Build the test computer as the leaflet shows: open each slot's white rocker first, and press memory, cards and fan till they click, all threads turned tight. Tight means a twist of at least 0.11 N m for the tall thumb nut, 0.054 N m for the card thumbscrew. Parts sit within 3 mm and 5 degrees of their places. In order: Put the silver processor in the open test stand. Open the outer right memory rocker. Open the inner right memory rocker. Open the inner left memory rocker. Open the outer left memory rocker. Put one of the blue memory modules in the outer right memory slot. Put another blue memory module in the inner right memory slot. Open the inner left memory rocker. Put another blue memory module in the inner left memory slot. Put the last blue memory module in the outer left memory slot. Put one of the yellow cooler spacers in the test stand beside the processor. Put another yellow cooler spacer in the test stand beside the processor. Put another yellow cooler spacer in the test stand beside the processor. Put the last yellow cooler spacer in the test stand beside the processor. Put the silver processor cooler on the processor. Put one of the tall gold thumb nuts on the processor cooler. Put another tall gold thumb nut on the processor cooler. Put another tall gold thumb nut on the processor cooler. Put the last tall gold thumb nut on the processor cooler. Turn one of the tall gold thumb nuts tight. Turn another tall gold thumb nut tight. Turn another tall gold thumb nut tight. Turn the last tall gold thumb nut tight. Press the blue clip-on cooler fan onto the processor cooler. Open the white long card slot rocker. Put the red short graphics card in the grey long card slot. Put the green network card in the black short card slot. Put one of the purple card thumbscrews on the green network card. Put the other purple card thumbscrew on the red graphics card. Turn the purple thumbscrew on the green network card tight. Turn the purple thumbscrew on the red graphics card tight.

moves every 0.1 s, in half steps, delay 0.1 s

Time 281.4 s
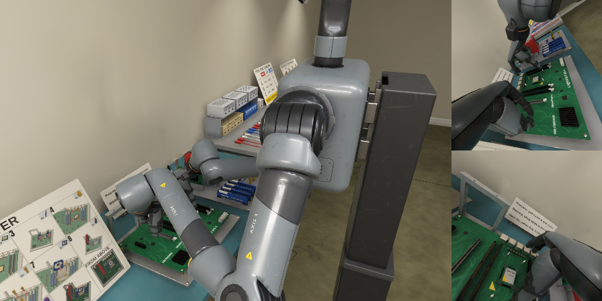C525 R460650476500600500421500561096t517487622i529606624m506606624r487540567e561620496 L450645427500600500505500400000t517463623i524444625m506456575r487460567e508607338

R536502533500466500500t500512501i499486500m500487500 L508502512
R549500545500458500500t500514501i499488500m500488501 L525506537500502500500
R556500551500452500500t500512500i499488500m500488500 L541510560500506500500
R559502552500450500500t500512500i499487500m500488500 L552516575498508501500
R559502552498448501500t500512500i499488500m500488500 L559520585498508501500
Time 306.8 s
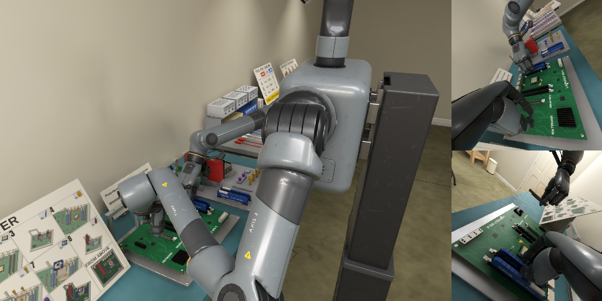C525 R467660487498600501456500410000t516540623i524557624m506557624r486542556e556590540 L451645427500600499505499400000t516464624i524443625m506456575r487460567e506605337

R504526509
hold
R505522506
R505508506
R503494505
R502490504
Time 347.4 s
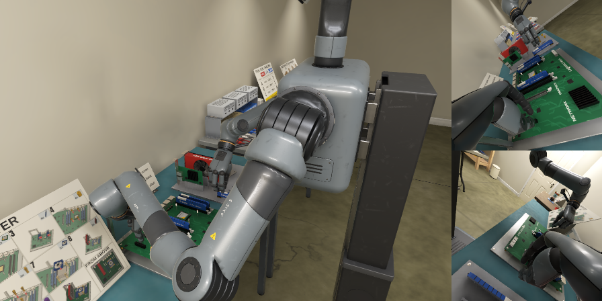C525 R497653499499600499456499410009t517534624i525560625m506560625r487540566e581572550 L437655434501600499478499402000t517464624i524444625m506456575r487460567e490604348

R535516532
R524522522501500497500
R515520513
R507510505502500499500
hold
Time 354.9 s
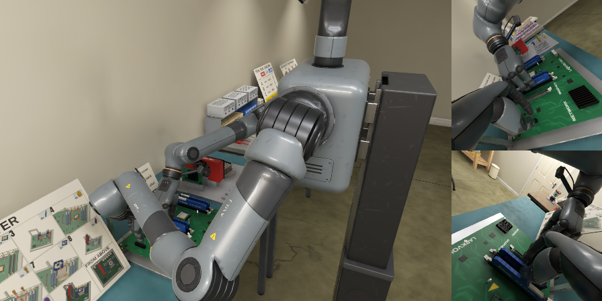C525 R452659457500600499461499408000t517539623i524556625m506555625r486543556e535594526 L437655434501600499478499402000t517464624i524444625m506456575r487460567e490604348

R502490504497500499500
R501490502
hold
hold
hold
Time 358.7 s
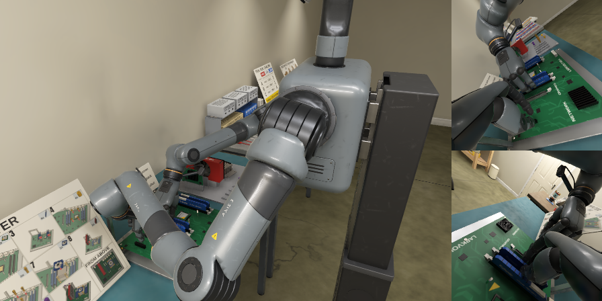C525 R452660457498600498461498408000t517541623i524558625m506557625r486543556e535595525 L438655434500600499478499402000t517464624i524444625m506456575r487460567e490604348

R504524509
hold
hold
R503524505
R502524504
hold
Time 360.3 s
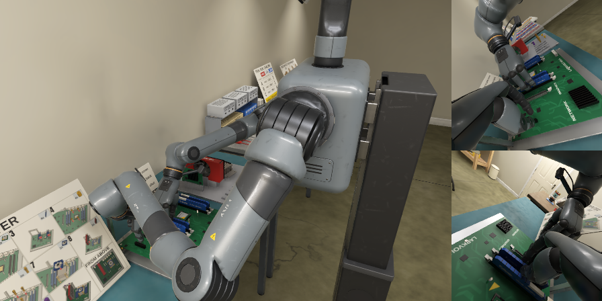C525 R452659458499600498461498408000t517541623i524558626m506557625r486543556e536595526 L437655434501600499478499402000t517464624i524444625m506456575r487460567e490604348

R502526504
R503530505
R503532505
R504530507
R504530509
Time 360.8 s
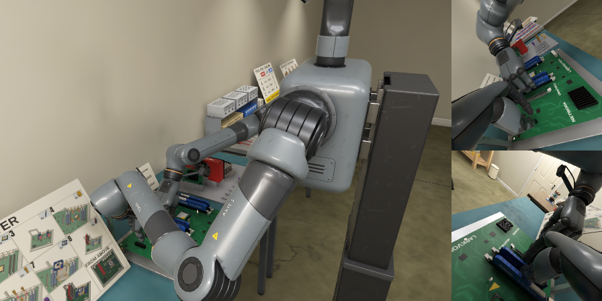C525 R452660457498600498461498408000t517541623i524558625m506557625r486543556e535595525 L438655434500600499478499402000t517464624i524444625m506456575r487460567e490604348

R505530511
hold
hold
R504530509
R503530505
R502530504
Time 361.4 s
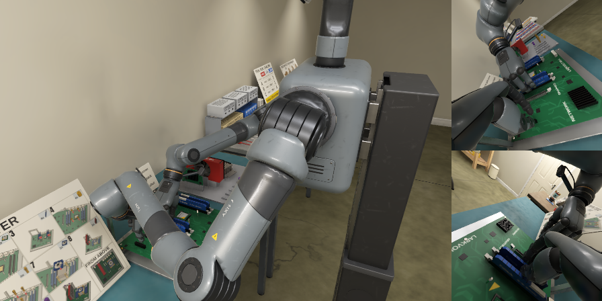C525 R452660457498600498461498408000t517542623i524558626m506557625r486543556e535595525 L438655434501600499478499402000t517464624i524444625m506456575r487460567e490604348

R501530502
hold
R501528502
R502520504
R503510505
R503500505
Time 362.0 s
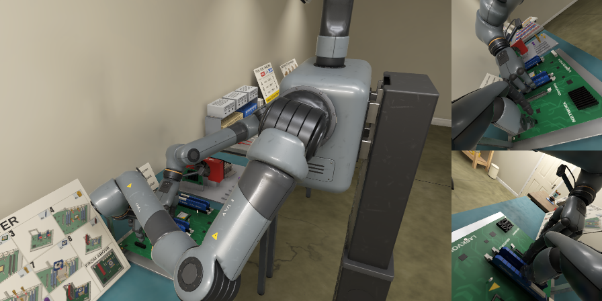C525 R452660457498600499461498408000t517541623i524558625m506557625r486543556e535595525 L438655434501600499478499402000t517464624i524444625m506456575r487460567e490604348

R504492507
R503490505
hold
hold
hold
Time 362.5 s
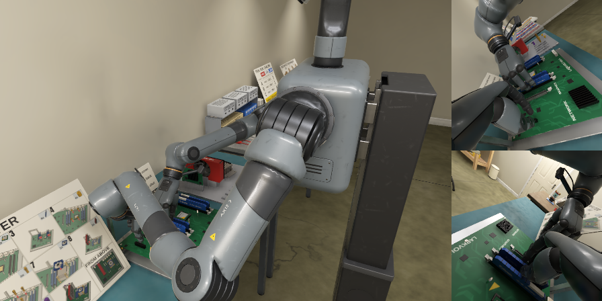C525 R452659458499600498461498408000t517541623i524558626m506557625r486543556e536595526 L437655434501600499478499402000t517464624i524444625m506456575r487460567e490604348

R501512502
R502522504
R502530504
R503536505
R504536507
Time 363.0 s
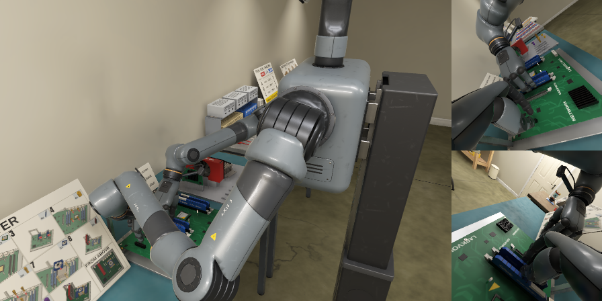C525 R452660457498600498461498408000t517541623i524558625m506557625r486543556e535595525 L437655434501600499478499402000t517464624i524444625m506456575r487460567e490604348

R504536507
R505536511
R506536513
R506536513
hold
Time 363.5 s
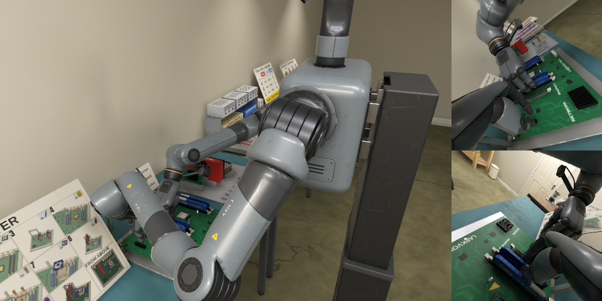C525 R452660457498600498461498408000t517542623i524558626m506557625r486543556e535596525 L438655434501600499478499402000t517464624i524444625m506456575r487460567e490604348

R504536509
R503536505
R501536502
R500536500
R500536500
R501534502
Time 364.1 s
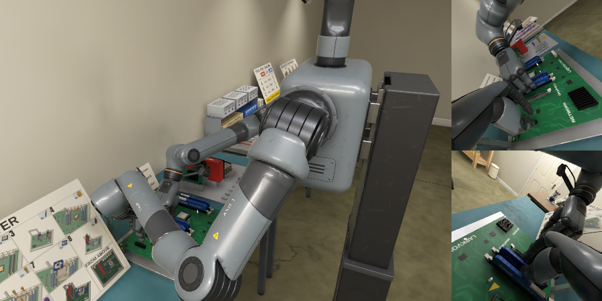C525 R452660457498600499461498408000t517541623i524558625m506557625r486543556e535596524 L438655434500600499478499402000t517464624i524444625m506456575r487460567e490604348

R502524504
R503512505
R503500505
R504492507
R504490507
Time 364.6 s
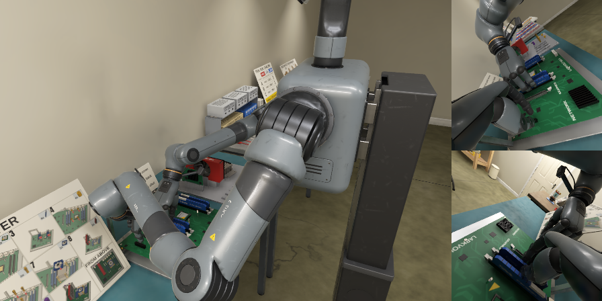C525 R452660457499600499461499408000t517541623i524558626m506557625r486543556e535596525 L437655434501600499478499402000t517464624i524444625m506456575r487460567e490604348

hold
hold
L501500502
hold
hold
R502508504
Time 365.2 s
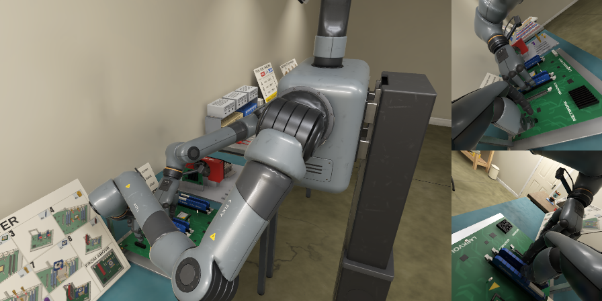C525 R452659458499600498461498408000t517541623i524558626m506557625r486543556e536595526 L437655434501600499478499402000t517464624i524444625m506456575r487460567e490604348

R501514502
R501514502 L500502500
hold
hold
R503508505
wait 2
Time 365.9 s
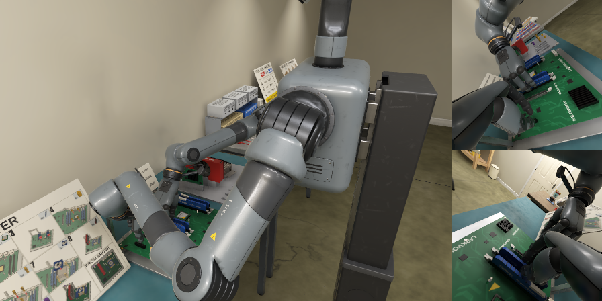C525 R452660457499600499461498408000t517541623i524558626m506557625r486543556e535595525 L437655434501600499478499402000t517464624i524444625m506456575r487460567e490604348

hold
Rt502512495i499492497m500492496
Rt500499500i500499500m500499500
Ri500501500m500501500
Rt500498500i500501499m500501499
Rt500497500i500501499m500501499
Rt500495500i500502499m500502499
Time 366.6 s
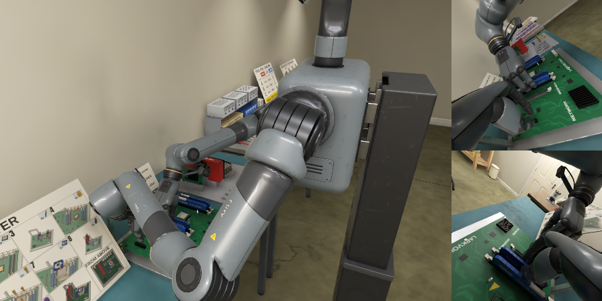C525 R452660457499600499461498408003t517542622i525561626m506560626r486543556e535595525 L437655434501600499478499402000t517464624i524444625m506456575r487460567e490604348

Rt500493501i500502500m500502500
Rt499492501
Rt499491502m500500501
Rt499491502m500499500
Rt499490503
Rt500489503
R503502505
R503494505t500488503
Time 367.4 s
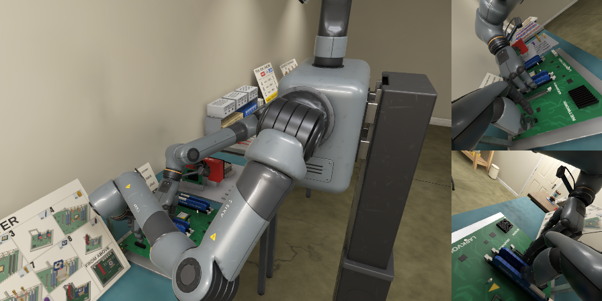C525 R452660457499600499461498408006t517540622i525563625m506561625r486543556e535596525 L437655434501600499478499402000t517464624i524444625m506456575r487460567e490604348

R501484506500504500500
R496476506502510499500t500488502
R495480504504512498500t499490502e495490507
hold
Rt499499500i500499500r500499502
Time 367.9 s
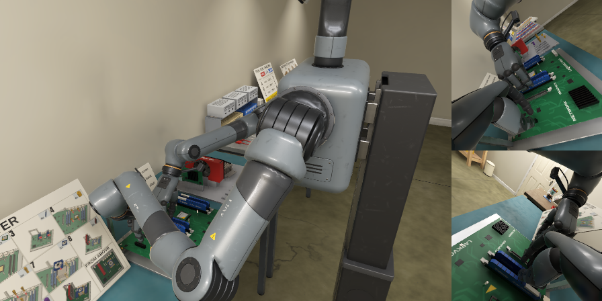C525 R451656458500600500456500410015t517531624i525563625m506561625r486543556e535594526 L437655434501600499478499402000t517464624i524444625m506456575r487460567e490604348

Rt500505499i500498500r500499505
Rt500506498i500497499m500499499r500499505
Rt501505499r500499505
Rt500504500i500495500m500496500r500498506
Rt500504500i500495500m500495500r500499505
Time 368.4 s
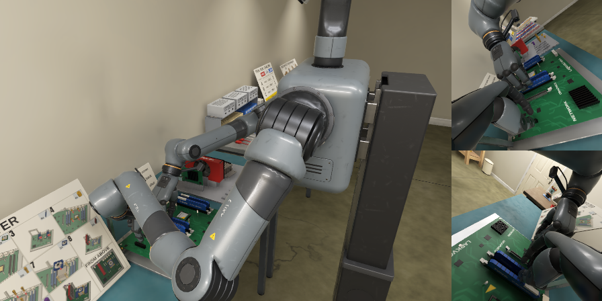C525 R451656458500600500455500411010t517533623i525560625m506560625r487541562e535594527 L437655434501600499478499402000t517464624i524444625m506456575r487460567e490604348

Rt500504500i499495500m500495500
Rt500505500i499494500m500494500
Rt500504500m500495500
Rt500504500
Rt501506498i500495498m500496498
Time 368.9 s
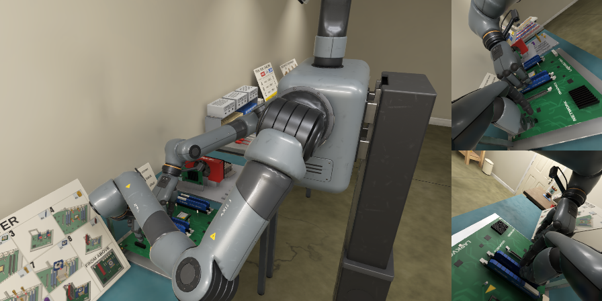C525 R451656458500600500455500411000t517539624i524553625m506553625r487541567e535594527 L437655434501600499478499402000t517464624i524444625m506456575r487460567e490604348

Rt502515494i499491496m500493496r500500497
hold
Rt501508497i500495498m500497498r500500497
Rt501502500i500498499m500499500r500500497
Rm500500501r500500497
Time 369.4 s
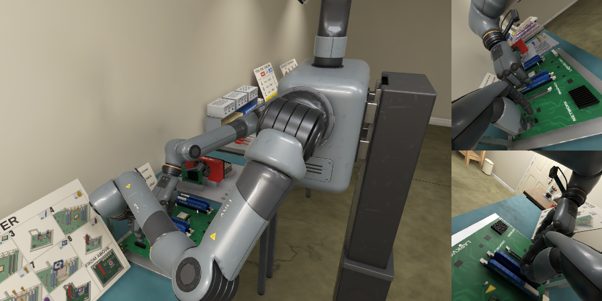C525 R451656458500600500455500411000t516542623i524552625m506550624r487541563e535594527 L437655434501600499478499402000t517464624i524444625m506456575r487460567e490604348

Rt500502499m500499500r500500497
R500502500m500499499r500501498
R501506502m500499499r500501500
R501510502
R502510504r500500501
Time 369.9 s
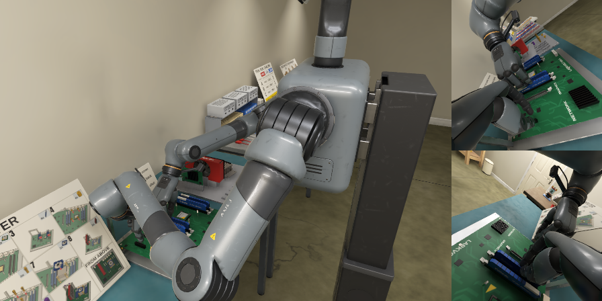C525 R451656458500600500455500411000t516541623i524552625m506550624r487541560e535594526 L437655434501600499478499402000t517464624i524444625m506456575r487460567e490604348

R503512505
R504520507
R504526507
R504528507
R504528509503500496500i500499500
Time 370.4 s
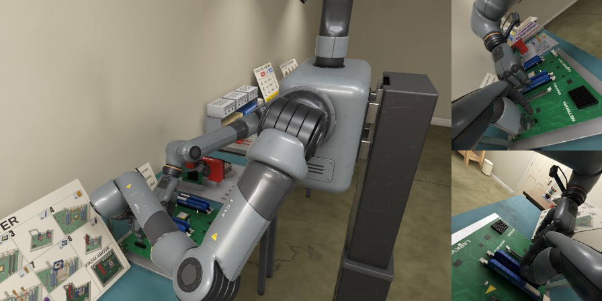C525 R451657458499600499455499411000t516540623i524551624m506549623r487541561e535594526 L438655434501600499478499402000t517464624i524444625m506456575r487460567e490604348

hold
hold
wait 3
R505526511
R506526513
R507526514
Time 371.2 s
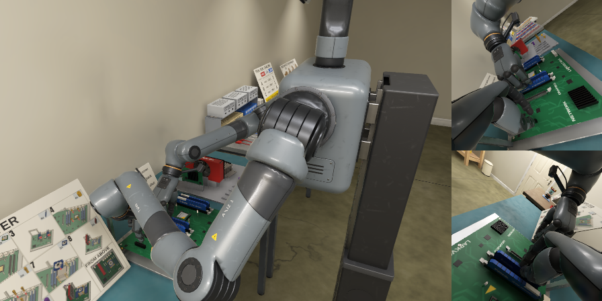C525 R451657458499600499455499411000t516540623i524551624m506549624r487541561e535594526 L438655434501600499478499402000t517464624i524444625m506456575r487460567e490604348

R507526514t500503499
hold
Ri500499500
hold
hold
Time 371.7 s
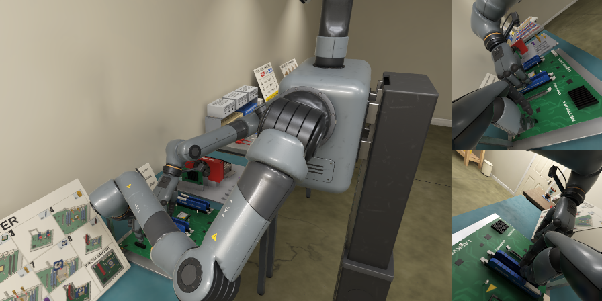C525 R451656458499600499455499411000t516540623i524551625m506550624r487541561e536594527 L438655434501600499478499402000t517464624i524444625m506456575r487460567e490604348

hold
hold
hold
R508526512
R509526514
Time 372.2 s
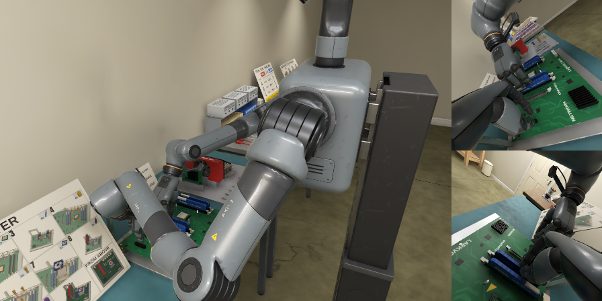C525 R451656458499600499455499411000t516540623i524551625m506550624r487541561e536594527 L438655434501600499478499402000t517464624i524444625m506456575r487460567e490604348

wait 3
Rt501503499
hold
hold
R505524506
R504520503
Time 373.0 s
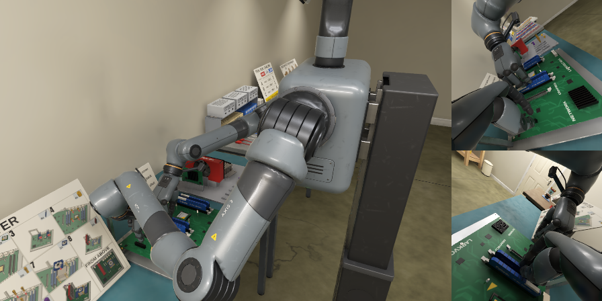C525 R451656459499600499455499411000t516540623i524551625m506550624r487541561e536594527 L437655434501600499478499402000t517464624i524444625m506456575r487460567e490604348

R500518500
R499514498
hold
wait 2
Rt500503499i500502500
hold
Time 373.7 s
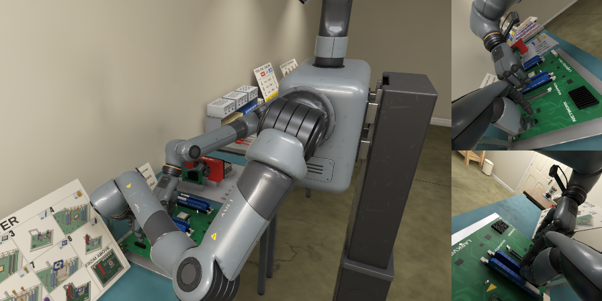C525 R451656458500600500455500411000t516539623i524549624m506550624r487541561e535594526 L437655434501600499478499402000t517464624i524444625m506456575r487460567e490604348

R501512502
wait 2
Rt500502499i500503501m500501500r500500501
Rt500498500i501507502m500504501r500499503
Rt500494500i501511502m500508501r500499505
Rt500492500i501512502m500509501r500499505
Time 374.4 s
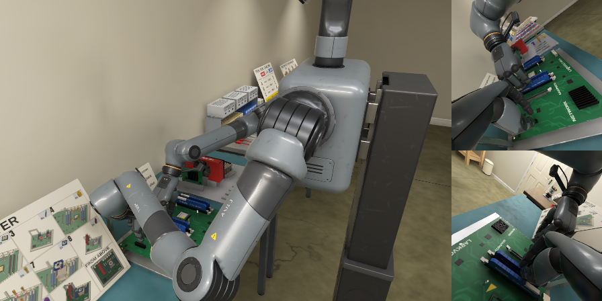C525 R451656458500600500455500411000t516538623i524550623m506551624r487541563e535594526 L437655434501600499478499402000t517464624i524444625m506456575r487460567e490604348

Rt500495500i501512502m500509501r500500503
Rt501496501i501513502m500508501
R502500499i500505501m500508502
R503480501t501496502i500499500m500502501
R501462502m500498500
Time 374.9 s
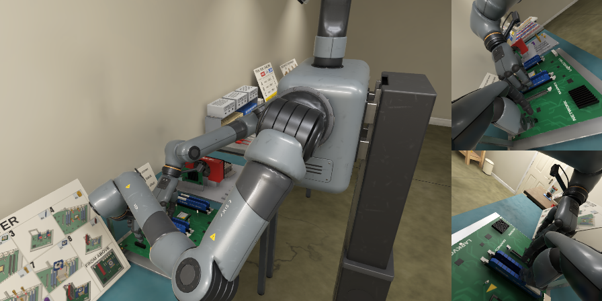C525 R451656458501600501455501411012t517535623i525563625m506562625r487540567e535594526 L437655434501600499478499402000t517464624i524444625m506456575r487460567e490604348

R500452500t500499501
R502454499t500501500i500499500
R500460500t500502500i500499500
R498474501
R500488500
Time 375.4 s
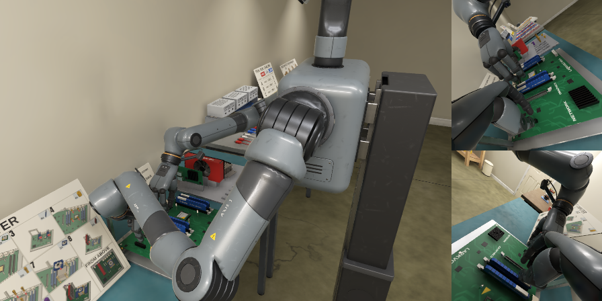C525 R451645458500600501455500411010t517533624i525561625m506560624r487540567e535591529 L437655434501600499478499402000t517464624i524444625m506456575r487460567e490604348

hold
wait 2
Rt500499500i500502500
Rt499489502i501513503m500493494
Rt500473502i503529502m500483476
Rt500461499i504538499m500485462
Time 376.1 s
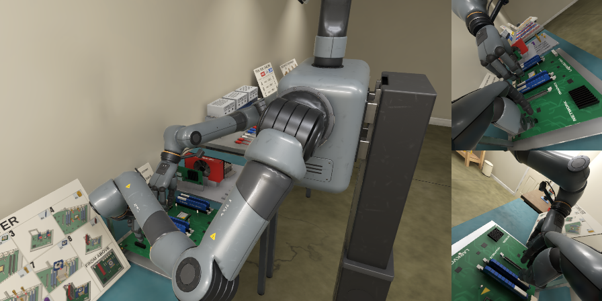C525 R451644458500600501455501411013t517532624i525564626m506558623r487540567e535590530 L437655434501600499478499402000t517464624i524444625m506456575r487460567e490604348

Rt501464496i503532496m500493461
Rm500499477
hold
Rt500496499m500501496
Rm500501497
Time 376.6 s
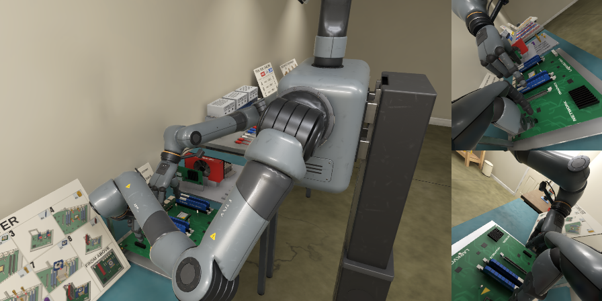C525 R451644458500600501455501411069t517489622i529605624m506543578r487540567e535590530 L437655434501600499478499402000t517464624i524444625m506456575r487460567e490604348

hold
hold
R505498529500508500500t500505502i500495501 L518486491500490500500
R511494559500518500500t500511502i499489501 L534474483500480500500
R517490581500526500500i499488501 L547466477500474500500e556506459
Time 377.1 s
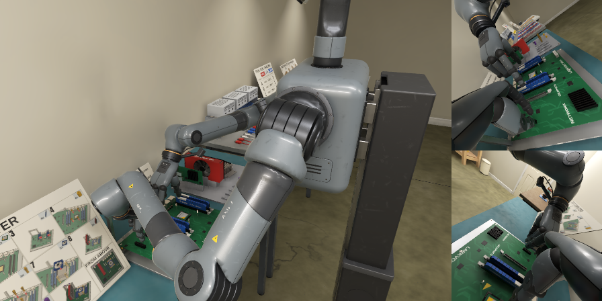C525 R452644463501600501451501413067t517489623i529601625m506544575r487540567e536590531 L439653433501600499483499401000t517464624i524444625m506456575r487460567e491604346

R521488592500530500500t500510500i499491499 L553464476500474500500
R520488601500532500500t499511500i499492499 L546468480500476500500
R519490602500532500500t500511500i499490500 L532476484500482500500
R517490603500532500500t500512500i499488500 L517488489500490500500
R518490605500532500500t500511500i499488500
